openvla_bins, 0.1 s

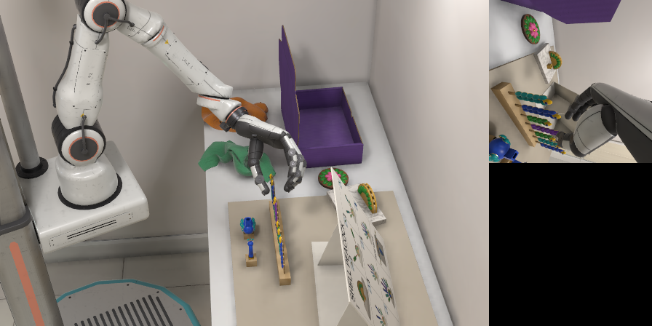R 84 58 1891, 12 96 -25, 99 -12 0, 40, tips 30 36 177, 30 93 178, 6 102 178, -17 103 172, -39 106 155. Base. Camera 1440, -3 -77 -64

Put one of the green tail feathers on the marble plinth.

128 129 128 128 128 128 74 128 128 128 128 128 128 128 128 128 128 128 128 128 128 128 128 128 128
